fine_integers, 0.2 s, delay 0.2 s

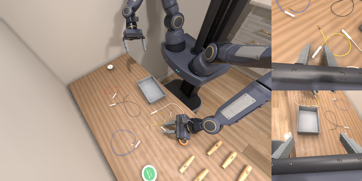R 420 -90 198, 21 77 -60, 95 -4 30, 110. L 494 369 34, 60 -47 -64, -61 -79 0, 31. Camera 675 501 701, -19 -53 -83, -89 45 -8
42014,-8991,19798,-16703,-18573,-11237,11000,49387,36942,3368,24834,-8536,11560,3104

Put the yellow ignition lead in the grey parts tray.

42030,-8963,19795,-16695,-18574,-11252,11000,49726,36526,1608,24904,-8437,11582,3104
